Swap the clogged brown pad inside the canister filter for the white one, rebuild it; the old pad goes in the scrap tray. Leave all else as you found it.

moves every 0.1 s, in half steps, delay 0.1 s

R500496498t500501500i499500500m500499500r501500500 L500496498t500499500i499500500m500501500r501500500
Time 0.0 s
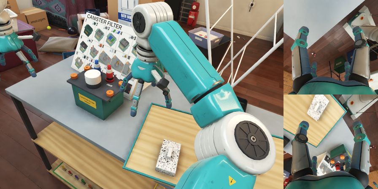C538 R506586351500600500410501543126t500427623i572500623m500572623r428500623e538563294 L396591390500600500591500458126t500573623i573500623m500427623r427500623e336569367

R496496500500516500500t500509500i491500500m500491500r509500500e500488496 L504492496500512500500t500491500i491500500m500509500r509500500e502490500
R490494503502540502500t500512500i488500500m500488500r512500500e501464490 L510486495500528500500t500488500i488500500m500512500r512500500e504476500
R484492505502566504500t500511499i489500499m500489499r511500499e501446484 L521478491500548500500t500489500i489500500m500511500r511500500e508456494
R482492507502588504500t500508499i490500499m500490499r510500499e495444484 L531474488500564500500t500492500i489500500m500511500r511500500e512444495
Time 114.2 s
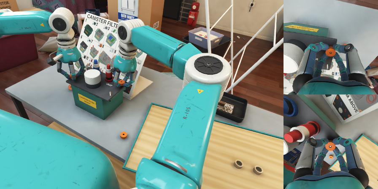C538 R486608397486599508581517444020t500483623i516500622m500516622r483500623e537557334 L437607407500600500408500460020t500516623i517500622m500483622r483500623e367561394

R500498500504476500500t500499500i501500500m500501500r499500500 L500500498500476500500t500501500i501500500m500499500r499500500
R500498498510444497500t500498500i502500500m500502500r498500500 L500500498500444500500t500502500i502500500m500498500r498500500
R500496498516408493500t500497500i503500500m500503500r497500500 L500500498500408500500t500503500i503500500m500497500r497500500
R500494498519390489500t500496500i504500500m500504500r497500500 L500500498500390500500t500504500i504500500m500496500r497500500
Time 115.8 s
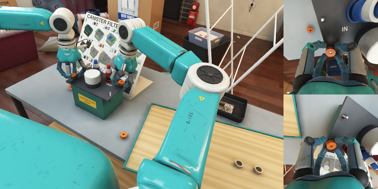C538 R487607397485598509425483564034t500476623i523500623m500524623r476500623e538565335 L437607406499600500596501527034t500523623i524500623m500476623r476500623e367553392

R498496498517386489500 L500496498502388500500e498482494
R500496498517388489500 L500496498502386500500
R500496498519388491500 L500496498502386500500
R498500498519388491500e500504502 L498500498500388500500
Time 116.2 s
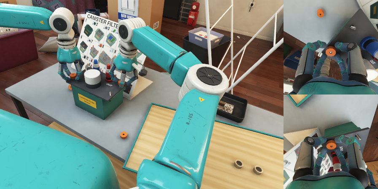C538 R487607397485598509403487482034t500476623i523500623m500524623r476500623e538566335 L437607406499600500542500591034t500523623i524500623m500476623r477500623e367550391

R498498500519388489500 L500498500500388498500
R500496498519388489500 L500496498502388500500
R500498498517386489500 L498496498502386500500
R500498498517386489500 L500496498502386500500
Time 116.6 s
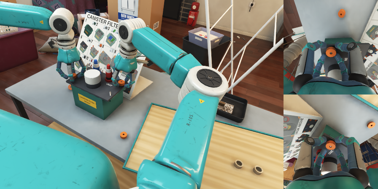C538 R487607397485598509450500413034t500476623i523500623m500524623r476500623e537567336 L437607406500600500458500591034t500523623i524500623m500476623r477500623e367547390

R498496498519388489500e502500500 L498498500500388500500e504478492
R498496498519388489500 L500498498500386500500
R500496498519390491500 L500496498502390500500
R500498498512426495500 L498498498500426500500
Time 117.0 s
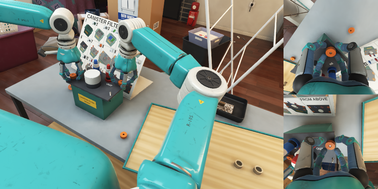C538 R486607397485598509532513406034t500476623i523500623m500524623r476500623e538568336 L437607406500600500404500529034t500523623i524500623m500476623r477500623e368543388

R500498498504470496500 L500498498500470500500
hold
hold
R498498500498512502500t500502500i499500500m500497500r502500500 L498492500500512500500t500498500i497500500m500502500r502500500
